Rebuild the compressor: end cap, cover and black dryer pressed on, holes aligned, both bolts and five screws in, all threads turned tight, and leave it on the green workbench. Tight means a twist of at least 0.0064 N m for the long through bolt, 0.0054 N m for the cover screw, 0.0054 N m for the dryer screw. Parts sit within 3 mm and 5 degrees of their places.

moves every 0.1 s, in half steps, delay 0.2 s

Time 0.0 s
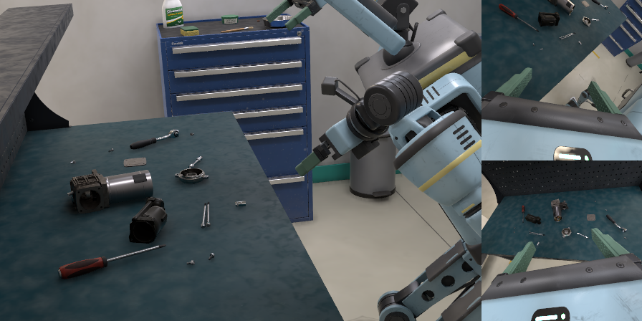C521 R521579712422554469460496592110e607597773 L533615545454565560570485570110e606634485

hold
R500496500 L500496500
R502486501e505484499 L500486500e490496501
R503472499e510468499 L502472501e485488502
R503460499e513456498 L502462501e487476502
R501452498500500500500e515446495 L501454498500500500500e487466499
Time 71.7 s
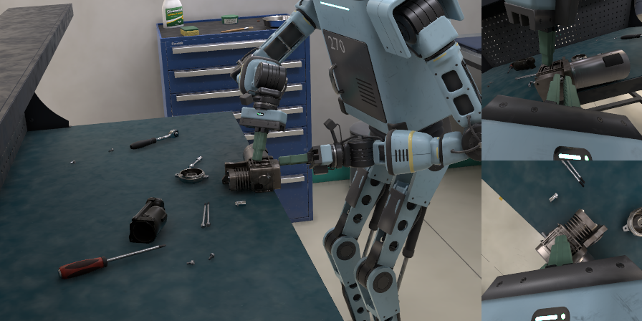C521 R503660669481590461410500544000e500625764 L518664679400503491494559581008e643647658

hold
hold
L498502499500500500500
L501500498
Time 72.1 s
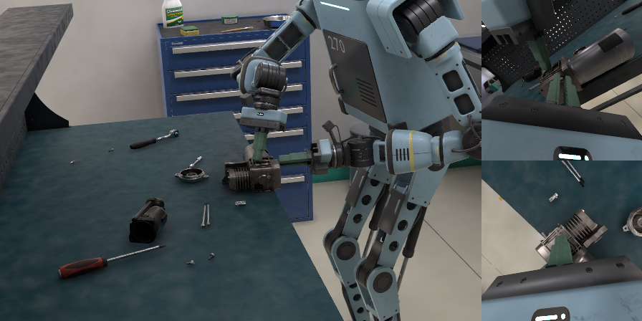C521 R503660669481590461410500544000e500625764 L518664679400502490495573568008e644647659

L502500497494500499500
L502500497455502494500
L504500498422502491500
L504500498441500493500
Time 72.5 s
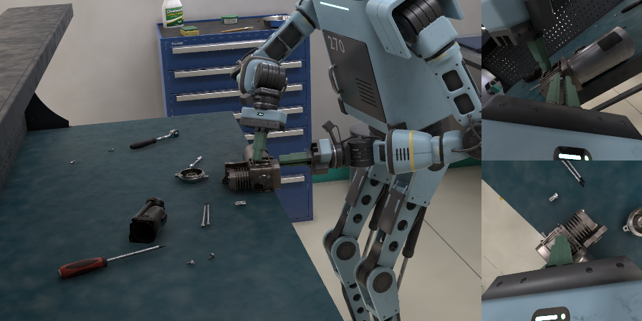C521 R503660669481590461410500544000e500625764 L518664679400503491496577563008e644647659

L504500498478500498500
hold
hold
L501500498
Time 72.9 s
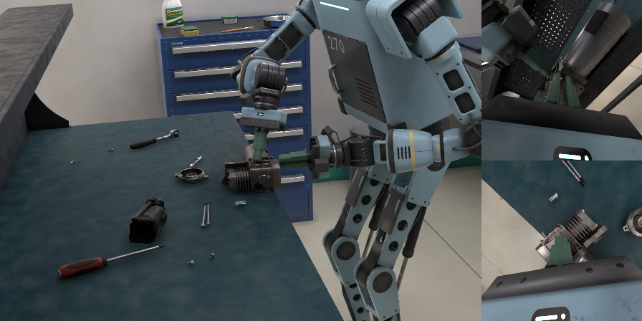C521 R503660669481590461410500544000e500625764 L518664679400502491499594533008e645647663

L499500497500500500510
L499500497500500500505
hold
hold
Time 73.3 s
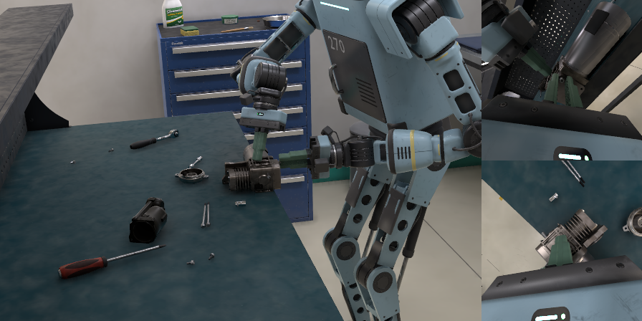C521 R503660669481590461410500544000e500625764 L518664679400502491499594533016e645647663

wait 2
L498502499
hold
L497502498
hold
L498502499
hold
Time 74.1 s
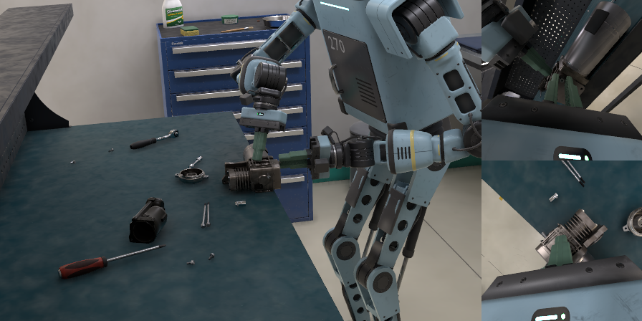C521 R503660669481590461410500544000e500625764 L518664679400502491499594533013e645647663

hold
L498502499501498503504
L498500499500496504500
L497500498500498504500
L494500499
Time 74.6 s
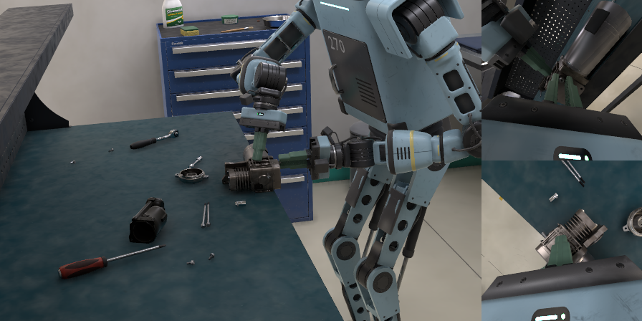C521 R503660669481590461410500544000e500625764 L518664679401501490497594533017e644647662

hold
hold
hold
L497500498
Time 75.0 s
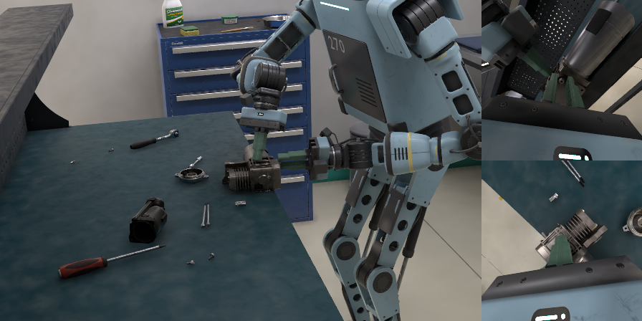C521 R503660669481590461410500544000e500625764 L517664679401499489496594533017e643648661

L492500498
L490500497
L498500499
hold
L498502499
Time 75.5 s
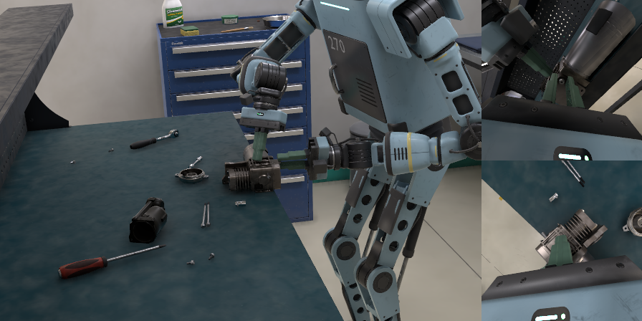C521 R503660669481590461410500544000e500625764 L517664679401499489496594533017e643648662

hold
hold
hold
L499502497544500505500
L499502497590500509500
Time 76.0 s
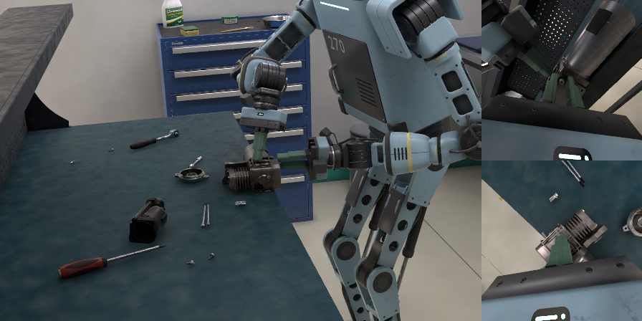C521 R503660669481590461410500544000e500625764 L517664679401499489496594533017e643648662

L498502499607502512500
L498500499606500514500
L498500499606500514500
L498500499606500514500
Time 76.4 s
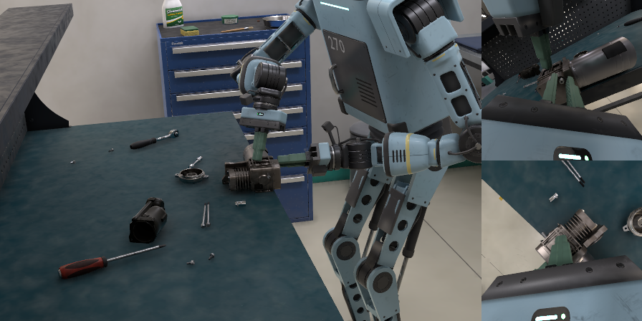C521 R503660669481590461410500544000e500625764 L517664678401500489491547588017e641648655

L498502499607500512500
L497502498607500512500
L498500499606500514500
L498500499606500514500
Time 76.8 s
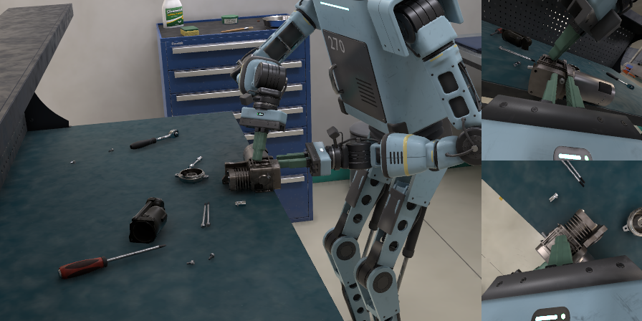C521 R503660669481590461410500544000e500625764 L517664679401500489490467594017e638648650

L498502499607502512500
L498502499607500512500
L498500499607500512500
L498500499606500514500
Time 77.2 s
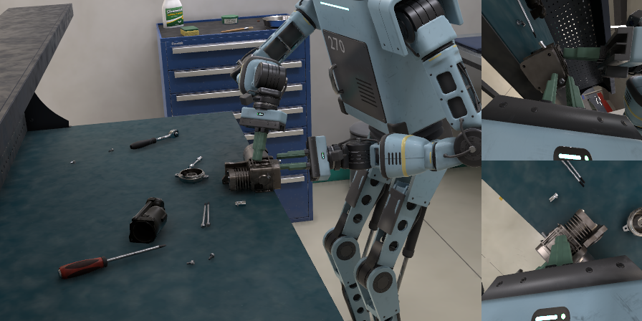C521 R503660669481590461410500544000e500625764 L517664678401500490495414550017e637647647

L499500497606500514500
L498502499607500512500
L498502499607500512500
L498500499606500514500
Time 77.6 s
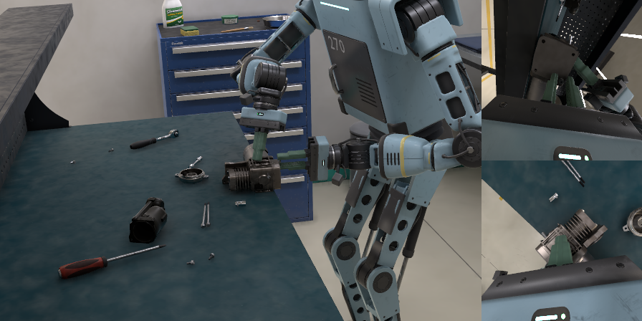C521 R503660669481590461410500544000e500625764 L517664678401500489504407462017e636647645

L498500499606500514500
L498502499607502512500e492498486
L498502499607502512500
L498502499607500512500
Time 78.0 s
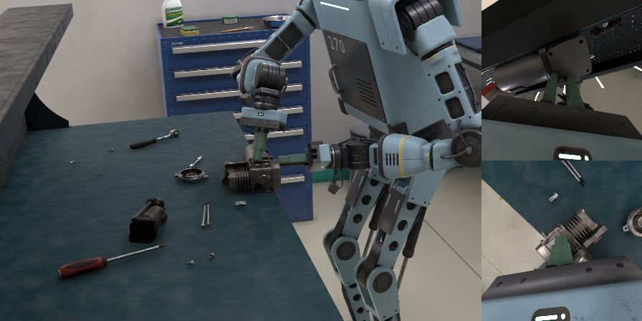C521 R503660669481590461410500544000e500625764 L517664679401500490510464407018e634647643

L498502499607500512500
L498500499599500513500
L498500499560500508500
L498502499521500503500
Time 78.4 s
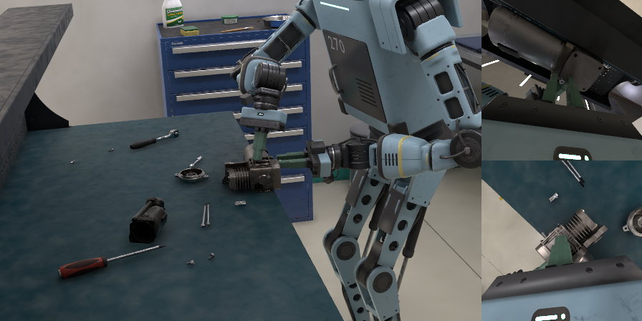C521 R503660669481590461410500544000e500625764 L517664679401500490509542410017e634647642

hold
hold
L498500499451500492482e498500496
L498500496403498486500
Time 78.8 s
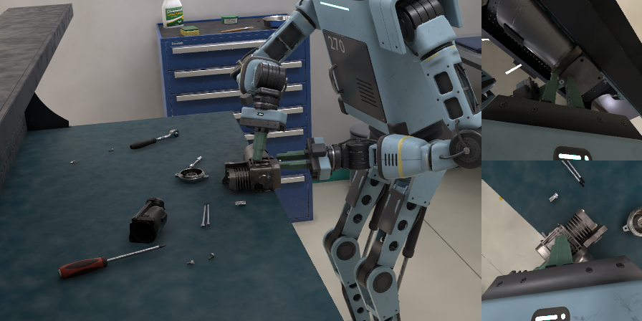C521 R503660669481590461410500544000e500625764 L517664679401499490509550414017e634647642

L498500496387500486500
L498500499385500485500
L499500497385500485500
L499500497387500486500
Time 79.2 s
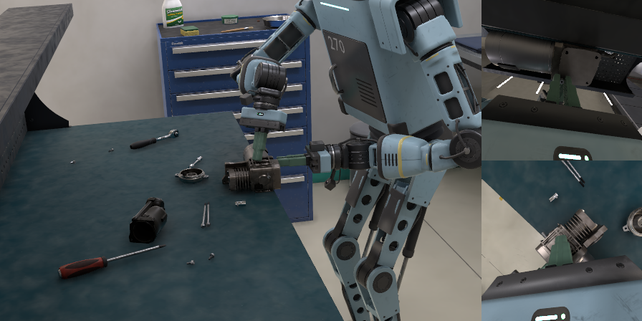C521 R503660669481590461410500544000e500625764 L517664679401500490510473404009e634647642

L499500497387500486500
L498500499385500485500
L499500497385500485500
L499500497387500486500
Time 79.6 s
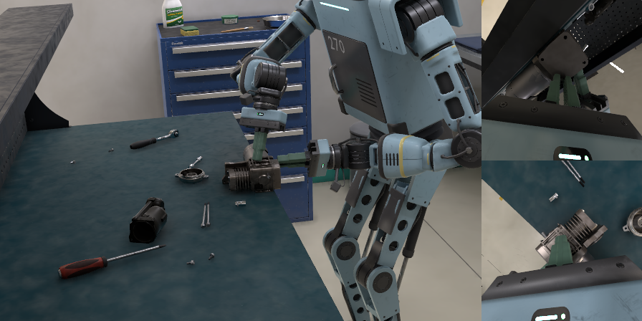C521 R503660669481590461410500544000e500625764 L517664679401500489505414449009e635647644

L499500497387500486500
L499500497385500485500
L499500497385500485500
L499500497385500485500
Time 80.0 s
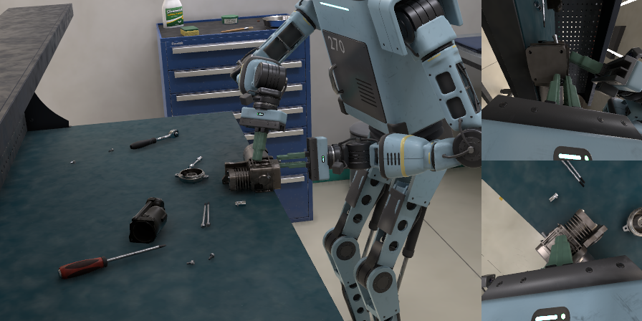C521 R503660669481590461410500544000e500625764 L517664679401500489495410543009e636648646

L499500497385500485500
L499500497385500485500
L499500497385500485500
L499500497385500485500
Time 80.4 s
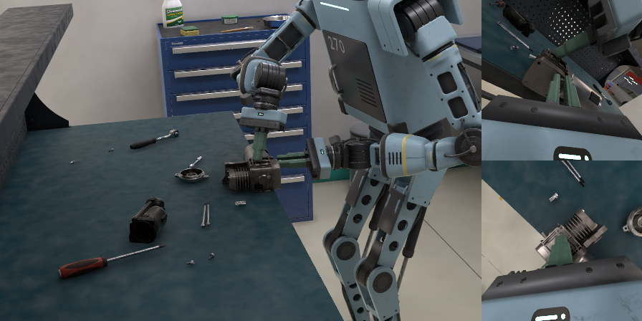C521 R503660669481590461410500544000e500625764 L517664679401500489490475596009e638648650

L499502497385500485500
L499502497387500486500
L499502497387500486500
L499502497401500487510
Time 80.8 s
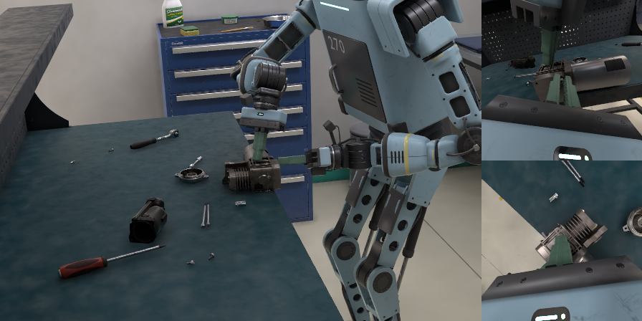C521 R503660669481590461410500544000e500625764 L517664679401500489491558581009e640648654

L499502497480500498509
L498502499568500508500
L498500499608500514500
L498500499615500515500
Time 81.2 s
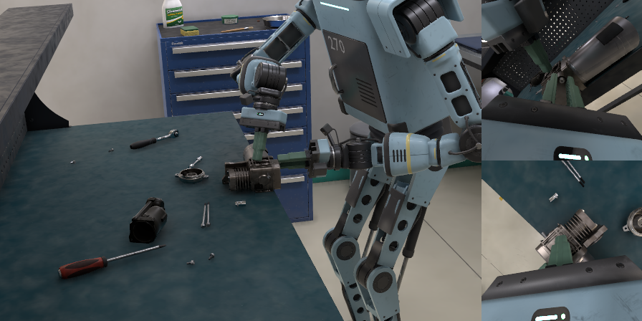C521 R503660669481590461410500544000e500625764 L517664678401500489492571570018e641648656

L498500499614500517500
L498502499615500515500
L498502499613500514500
L498502499613500514500
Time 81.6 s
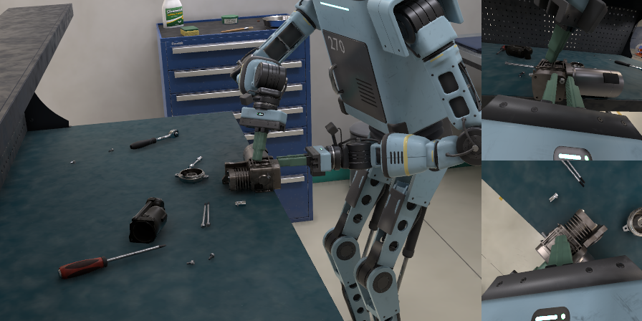C521 R503660669481590461410500544000e500625764 L517664678401500489489491599018e639648650

L498500499615500515500
L498500499615500515500
L498500499615500515500
L498502499613500514500
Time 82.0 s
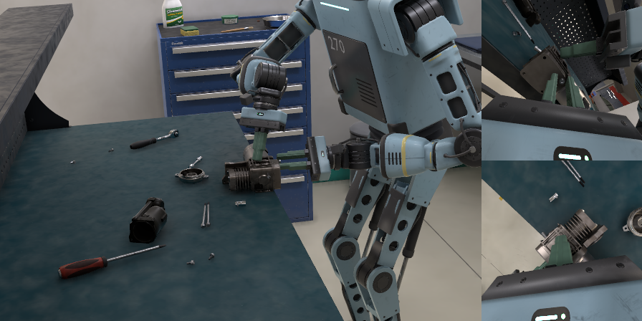C521 R503660669481590461410500544000e500625764 L517664678401500489494418557018e637648647

L498502499613500514500
L498500499615500515500e490498485
L498500499615500515500
L498500499615500515500
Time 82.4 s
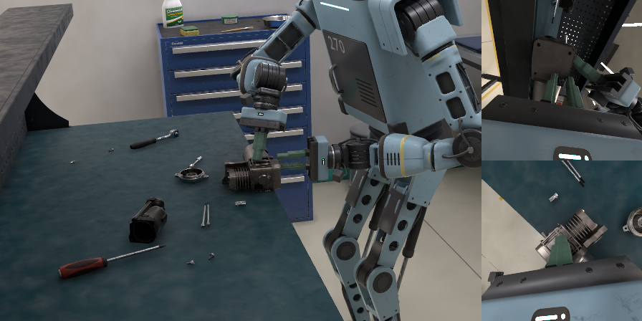C521 R503660669481590461410500544000e500625764 L517664678401500489503404474018e635647644

L498502499612500516500
L498500499612500516500
L498500499615502515500
L498500499615502515500
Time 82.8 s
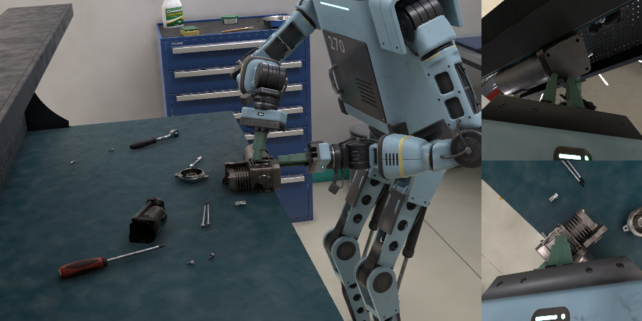C521 R503660669481590461410500544000e500625764 L517664678401500489510448415018e634647643

L498502499615500515500
L498502499607500512500
L498502499565500508500
L498502499522500502500
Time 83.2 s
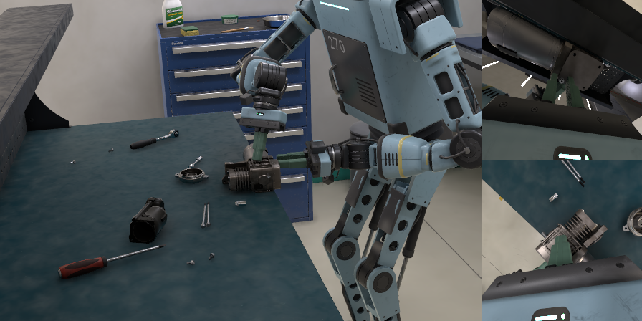C521 R503660669481590461410500544000e500625764 L517664678401500489510532406018e634647642

L498502499504500500500
L498500499
hold
hold
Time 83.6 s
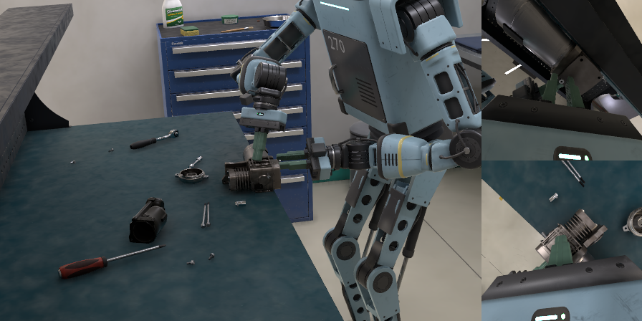C521 R503660669481590461410500544000e500625764 L517664678401500489509550414018e634647642

hold
L498500499452500495482e496500495
L498500499403500486500
L498502499388500484500
L498502499387500486500
L498502499385500485500
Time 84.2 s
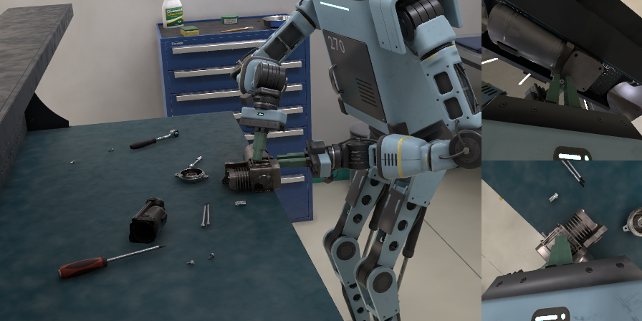C521 R503660669481590461410500544000e500625764 L517664678401500489511505401009e634647642

L499502497385500485500
L498502496385500485500
L498502496385500485500
L498500496387500486500
